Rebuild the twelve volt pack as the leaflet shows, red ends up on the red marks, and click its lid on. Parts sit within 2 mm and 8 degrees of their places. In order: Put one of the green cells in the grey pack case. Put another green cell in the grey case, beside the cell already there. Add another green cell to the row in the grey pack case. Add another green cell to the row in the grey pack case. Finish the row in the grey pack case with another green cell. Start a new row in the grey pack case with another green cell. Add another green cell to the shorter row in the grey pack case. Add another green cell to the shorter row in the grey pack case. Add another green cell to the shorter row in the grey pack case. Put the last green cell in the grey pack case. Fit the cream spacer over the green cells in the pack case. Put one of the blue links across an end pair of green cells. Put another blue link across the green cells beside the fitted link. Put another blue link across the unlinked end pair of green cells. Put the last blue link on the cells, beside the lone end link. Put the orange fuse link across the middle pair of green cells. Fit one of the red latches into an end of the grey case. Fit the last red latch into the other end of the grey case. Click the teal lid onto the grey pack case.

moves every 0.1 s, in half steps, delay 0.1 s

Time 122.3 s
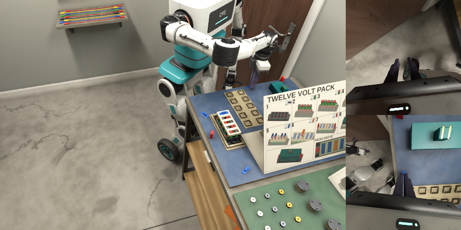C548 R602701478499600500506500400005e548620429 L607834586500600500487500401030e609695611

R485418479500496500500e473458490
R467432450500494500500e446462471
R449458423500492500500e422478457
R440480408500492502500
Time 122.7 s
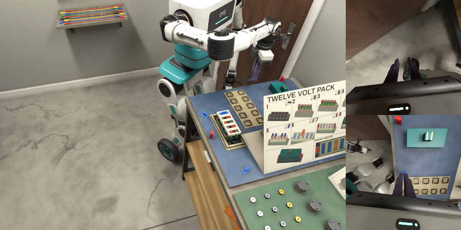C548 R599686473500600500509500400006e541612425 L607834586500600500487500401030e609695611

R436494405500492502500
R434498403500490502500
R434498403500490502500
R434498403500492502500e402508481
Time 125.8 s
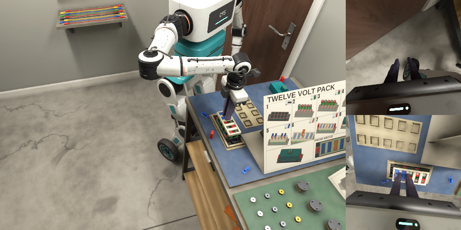C548 R559690415499600500526500404015e484623414 L607834586500600500487500401030e610695611

hold
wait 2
R498482502500504498500e493488503
R493464505500512498500
R475464518500532500500
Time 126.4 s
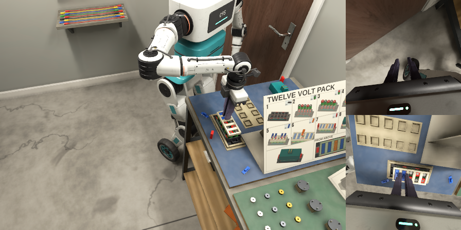C548 R559689416500600500525500403011e484622414 L607834586500600500487500401030e610695611

R457480532500550502506
R447496538500562500500
R447506538502568500500
R450514537502570500500
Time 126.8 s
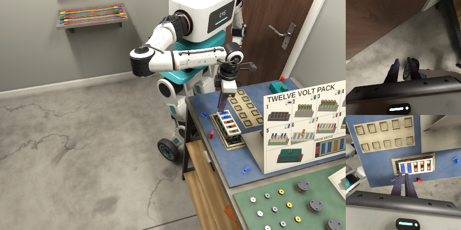C548 R551684422500600499492499400011e476622417 L607834586500600500487500401030e610695611

R454522535502570500500
R463534529502564500500
R473546520502556502500
R484546512502540502500
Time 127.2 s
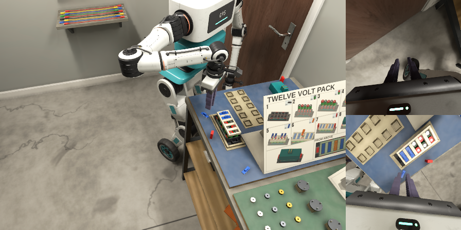C548 R541689429501600500444500417017e466625420 L607834586500600500487500401030e610695611

R495536505500526500500e493500503
R500518500
hold
R500500500500500500500
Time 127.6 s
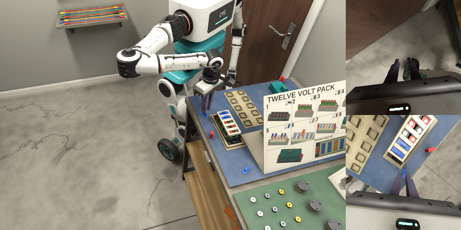C548 R539696431500600500427500431017e465626421 L607834586500600500487500401030e610695611

hold
hold
R498514500502504500500
R496528501502506500500
R496532501
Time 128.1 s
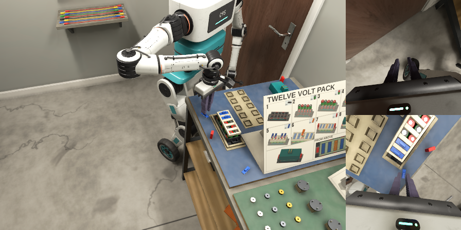C548 R539698431500600501426500433017e464627421 L607834586500600500487500401030e610695611

R500526500
R500516500
hold
hold
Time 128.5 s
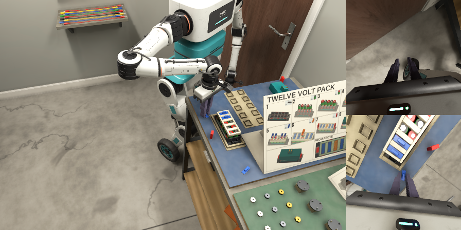C548 R539703431500600501425500433017e464628421 L607834586500600500487500401030e610695611

R500498500500500500483
hold
hold
hold
hold
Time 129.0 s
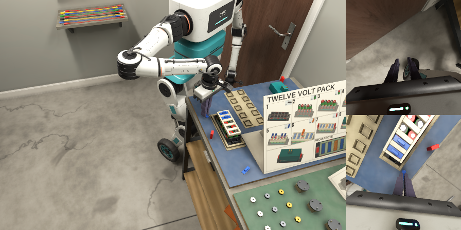C548 R539703431500600501425500433005e464628421 L607834586500600500487500401030e610695611

hold
R500482500
R500458500500496500500
R505434495500482500500
R510424485500466502500
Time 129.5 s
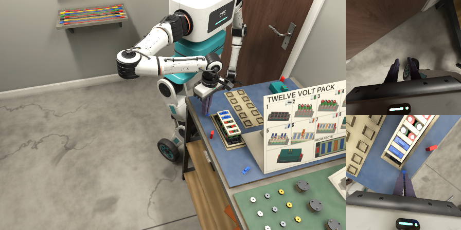C548 R539698431500600501426501432005e464627421 L607834586500600500487500401030e610695611

R526434464500450502500
R543456446500440500500
R551478433500436500500
R554494429498436500500e549482483
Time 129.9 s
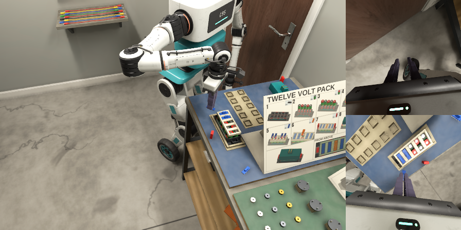C548 R544685423500600501454501411005e469624419 L607834586500600500487500401030e610695611

R554500427498436500500
R556502428498436498500
R554504429498444498500
R549508435496456497500
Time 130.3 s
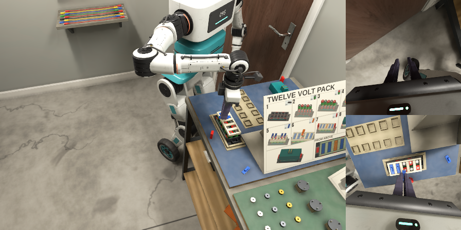C548 R555684408499600502500502400005e481621415 L607834586500600500487500401030e610695611

R534514453496470499500
R518520473498482500500
R508514487498492500500
hold
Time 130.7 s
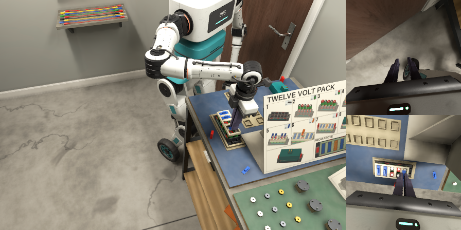C548 R563686397499600501525501403005e490621413 L607834586500600500487500401030e610695611

hold
hold
hold
R500502498
R502504498
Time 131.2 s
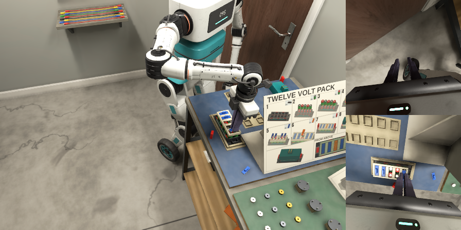C548 R563687397499600500526500403005e490621413 L607834586500600500487500401030e609695611

R502508500500498500500
R500508500
R498508500
R500508500
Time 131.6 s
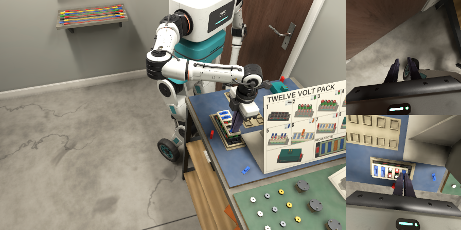C548 R563688397499600500527500404005e490622413 L607834586500600500487500401030e609695611

R500508500
R500508500
hold
hold
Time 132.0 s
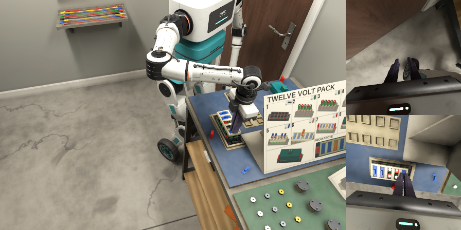C548 R563690397499600500527500404005e490623413 L607834586500600500487500401030e609695611

R500502500500500500510
R500502500500500500506
hold
hold
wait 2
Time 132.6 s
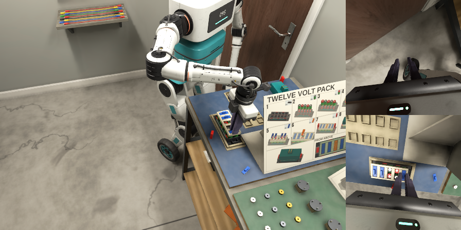C548 R563690397499600500527500404011e490623413 L607834586500600500487500401030e609695611

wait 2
R498478498
R493458491
R478458462e485486504
R458470431e479488505
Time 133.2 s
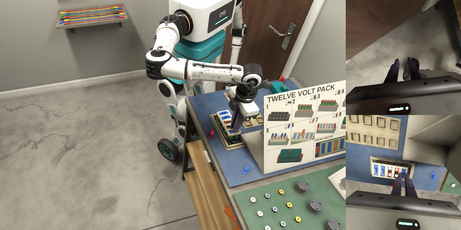C548 R563686396500600500526500404011e490622413 L607834586500600500487500401030e609695611

R441482410e475498504
R436492403e481500503
R442496408
R448496417
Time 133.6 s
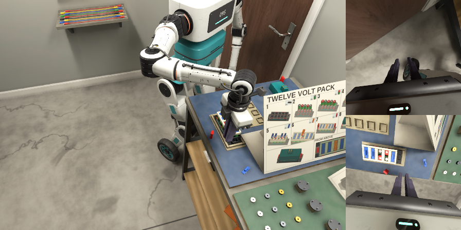C548 R551681378500600501527501404011e486620414 L607834586500600500487500401030e609695611

R461496437
R474498458498500500500
R487500480
hold
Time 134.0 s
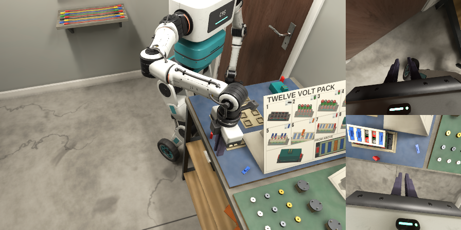C548 R542681364500600501527501404011e486621414 L607834586500600500487500401030e609695611

hold
hold
B500500505
B500500520
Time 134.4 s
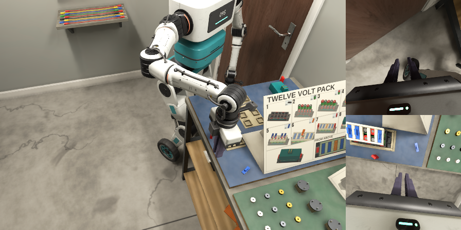C548 R541681364500600500527500404011e486621414 L607834586500600500487500401030e609695611

R504500501 B500500537
B500500548
L500500502 B500500548
R500500500 B500500538
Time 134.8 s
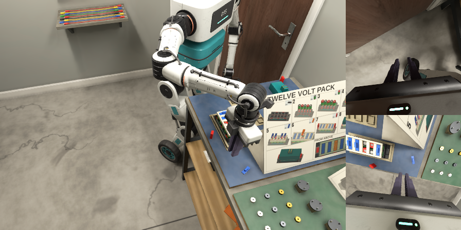C548 R559681366500600500536500407011e499621410 L603834593500600500497500400030e603695618

B500500519
R498500498 L500500498
R494500497
hold
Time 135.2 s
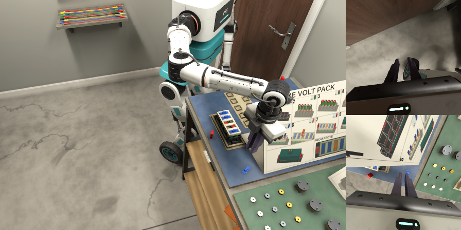C548 R572681368500600500542500409011e509621408 L599834598500600500504500400030e597695623

hold
R502500500
hold
hold
R501518492500492500500
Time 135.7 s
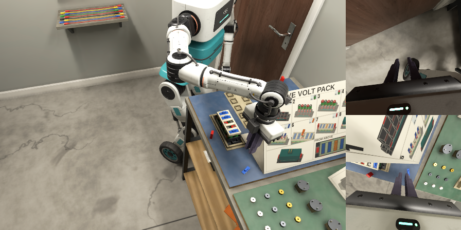C548 R571681368500600500542500409011e508621408 L599834598500600500504500400030e597695623

R503538482500482500506
R504554472500472500500
R505560468500466500500
R504552474500472500500
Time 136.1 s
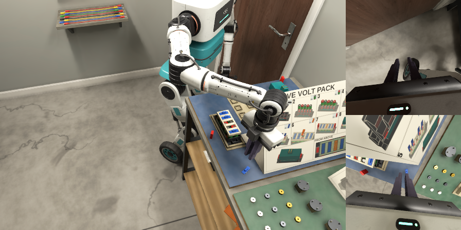C548 R571688364500600500553500415011e510623408 L599834598500600500504500400030e597695623

R503538482498482500500
R502520490498490500500
hold
hold
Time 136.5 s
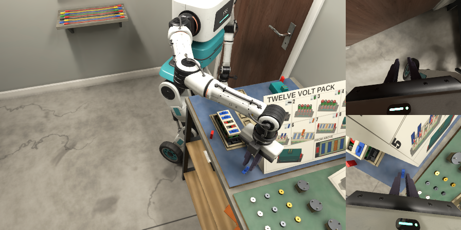C548 R572696360500600500566500425017e514627408 L599834598500600500504500400030e597695623

hold
R498512500
R496526501
R496532501
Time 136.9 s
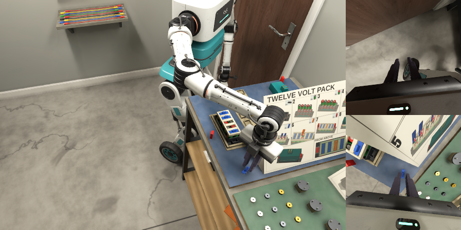C548 R572698360500600500566500425017e514627408 L599834598500600500504500400030e597695623

R500526500
R500514500
R500504500
hold
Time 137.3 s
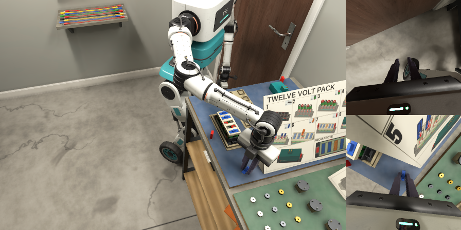C548 R571703360500600500566500425017e513629408 L599834598500600500504500400030e597695623

R500500500500500500483
hold
hold
hold
hold
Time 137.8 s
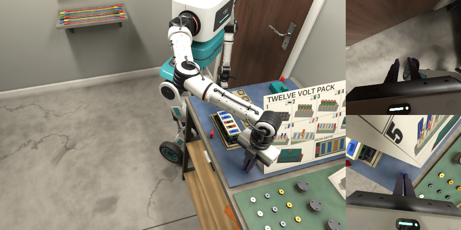C548 R571703360500600500566500425005e513629408 L599834598500600500504500400030e597695623

hold
R500482500500502500500
R500460502500506500500
R495436507500510500500e486474502
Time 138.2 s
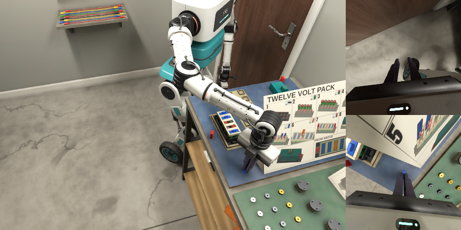C548 R571700360500600500565500424005e513628408 L599834598500600500504500400030e597695623

R489424517500514500500e475466502
R473432540500520500500
R459450567502526500500
R454472586502528500500
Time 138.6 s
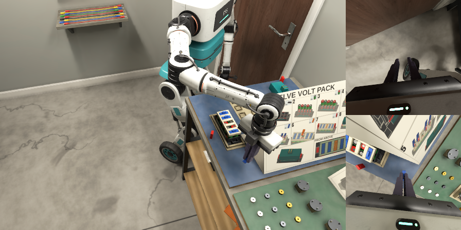C548 R569687365500600499557499418005e506623408 L599834598500600500504500400030e597695623

R461488597502528500500
R475496605504528501500
R489498608504526501500
R501504597504520503500
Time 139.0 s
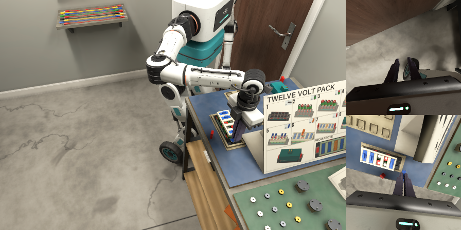C548 R561683385501600498538498407005e490624410 L599834598500600500504500400030e597695623

R505510582504516503500
R506518552504510501500
R503524523
R501518508
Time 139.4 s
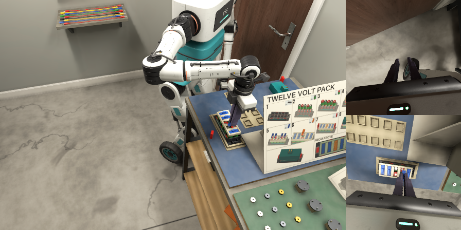C548 R562685402500600499526499403005e488625411 L599834598500600500504500400030e597695623

hold
hold
hold
R500502498
R500504498
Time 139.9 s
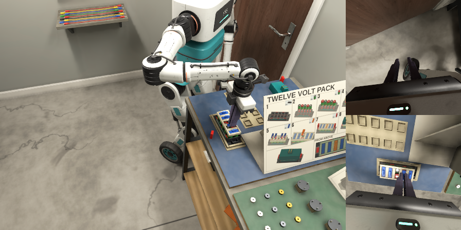C548 R562687403500600500526500403005e488626411 L599834598500600500504500400030e597695623

R500506500498500500500
R500508500
R498508500
R500508500
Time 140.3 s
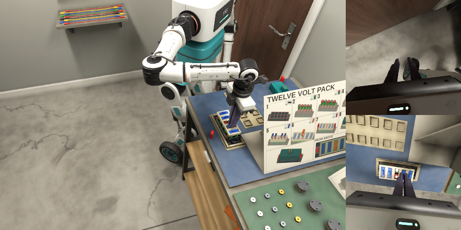C548 R562688403500600499526499403005e487626411 L599834598500600500504500400030e597695623

R500508500
R500508500
R500506500
hold
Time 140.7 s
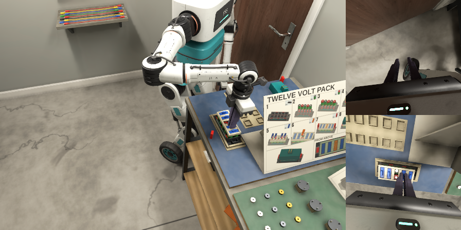C548 R562690403500600499526499403005e487627411 L599834598500600500504500400030e597695623

hold
R500502500500500500510
R500502500500500500506
hold
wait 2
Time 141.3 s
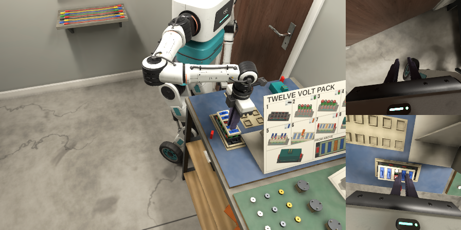C548 R562690403500600499526499403015e487627411 L599834598500600500504500400030e597695623

hold
hold
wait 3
R501478504
R508458513e508484499
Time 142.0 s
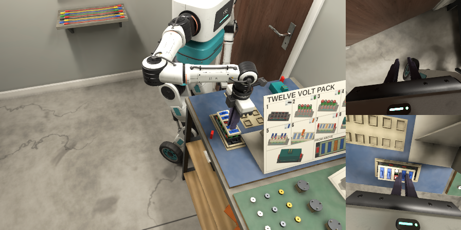C548 R562690403500600499526499403011e487627411 L599834598500600500504500400030e597695623

R532464541e533478493
R556480569500500500506e558480489
R578496581e583478489
R595502578
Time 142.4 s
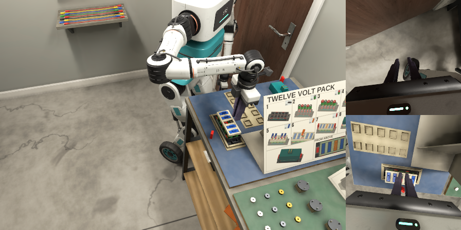C548 R569683411500600499526499403011e494623410 L599834598500600500504500400030e597695622

R607502569
R610502562
R613500554
R614500550500496500500e621486531
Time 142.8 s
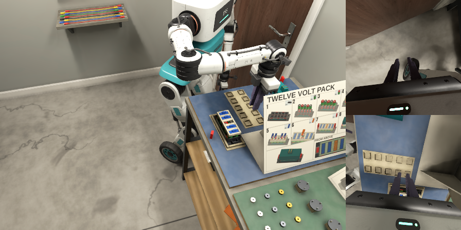C548 R591684426500600499526499403017e518619409 L599834598500600500504500400030e597695623

R608500547500472502500e615488540
R598500544497446504500e606494547
R586500536495432505500e595498551
R575500528493426507500e583500553
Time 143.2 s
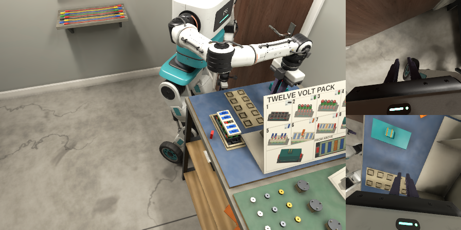C548 R614684437497600499545500411017e544617417 L599834598500600500504500400030e597695623

R567500525493424505500e571502552
R565500522491424505500e561500552
R564500520490426502500e553498551
R562500518490426502500e547500550
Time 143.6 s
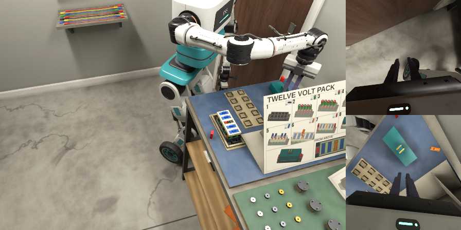C548 R630684442494599491585500448017e561617429 L599834598500600500504500400030e597695623

R565500514490426500500e539502547
R567500514490426498500e536500544
R569500513488424498500
R571502509488424496500
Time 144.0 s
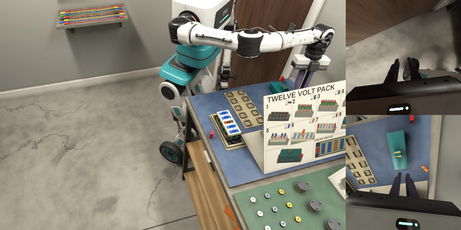C548 R644684446500598482600500501017e571617440 L599834598500600500504500400030e597695623

R577504502491426495500
R578510496491428493500
R570530495491432493500
R556546495493440493500
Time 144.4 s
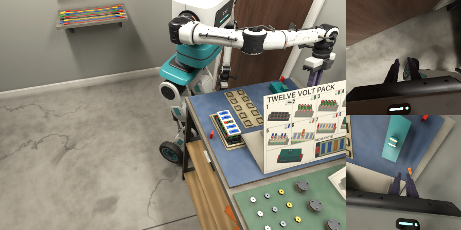C548 R660685447514597479584500554017e577620448 L599834598500600500504500400030e597695623

R535548497495456493500
R516540499497472495500
R504522499498486498500
R500508500
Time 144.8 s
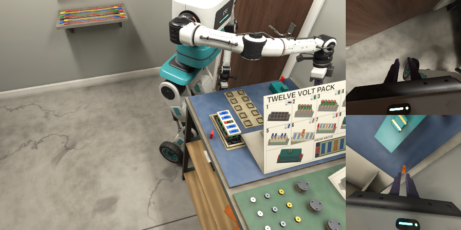C548 R668694446524595481561501580017e578627448 L599834598500600500504500400030e597695623

hold
hold
hold
hold
R500514498502500500500e498502500
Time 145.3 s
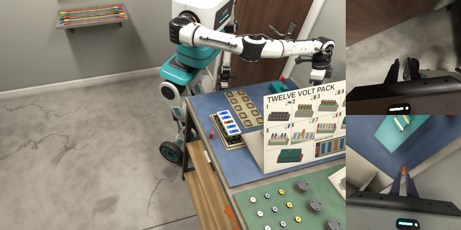C548 R668695446525595481559500581017e577627447 L599834598500600500504500400030e597695623

R500528498e498506500
R500530500
R500526502
R500516502
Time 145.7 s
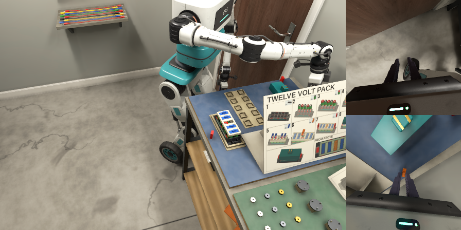C548 R668701446525595482559500581017e577628447 L599834598500600500504500400030e597695622

hold
hold
R500500500500500500483
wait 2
R500500500
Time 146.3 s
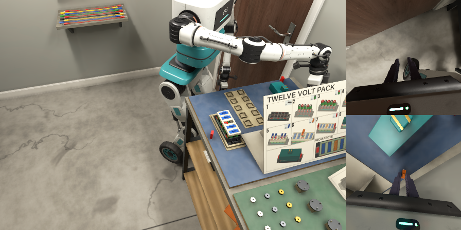C548 R668702446525595482559500581017e577629447 L599834598500600500504500400030e597695622

hold
hold
hold
hold
R500478500500504500500
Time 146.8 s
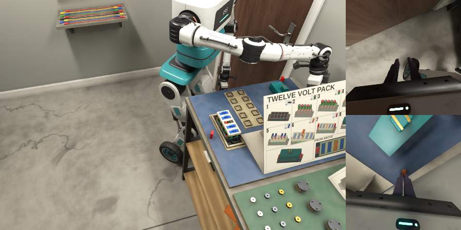C548 R668702446525595482559500581005e577630447 L599834598500600500504500400030e597695622

R496454497500512500500
R487426494500524500500
R470416487500534500500
R437432474500546500500
